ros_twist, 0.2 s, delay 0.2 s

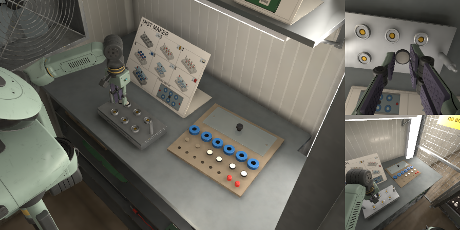R 597 149 139, 0 -1 -100, -12 99 -1, 23. Camera 33 -721 1074, 49 50 -71, 71 -70 0

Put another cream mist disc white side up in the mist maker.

twist: {linear: {x: -0.012, y: 0.031, z: -0.108}, angular: {x: 0.00, y: 0.00, z: 0.00}}
gripper: {position: 0.017}
